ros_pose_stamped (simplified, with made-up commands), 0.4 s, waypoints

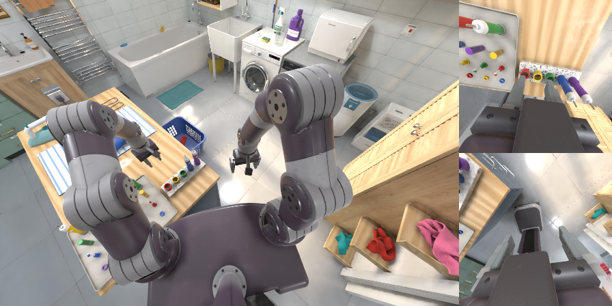R 319 -145 271, 0 0 -100, 0 -100 0, 94. L 471 272 216, -1 -1 -100, 59 -80 0, 42. Base. Camera 11 -14 896, 53 -11 -84, -21 -98 0
right_pose: {position: {x: 0.3187, y: -0.1450, z: 0.2710}, orientation: {x: -1.000, y: 0.000, z: 0.001, w: 0.000}}
right_gripper: {position: 0.0940}
left_pose: {position: {x: 0.4711, y: 0.2716, z: 0.2159}, orientation: {x: 0.950, y: 0.313, z: -0.006, w: 0.002}}
left_gripper: {position: 0.0423}
base: {forward: 0.0000, left: 0.0000, turn_left: 0.000}

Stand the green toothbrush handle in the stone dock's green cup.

right_pose: {position: {x: 0.3184, y: -0.1441, z: 0.2712}, orientation: {x: -1.000, y: 0.000, z: 0.001, w: 0.000}}
left_pose: {position: {x: 0.4459, y: 0.4369, z: 0.1856}, orientation: {x: 0.950, y: 0.313, z: -0.005, w: -0.002}}
base: {forward: 0.0000, left: 0.0002, turn_left: 0.000}
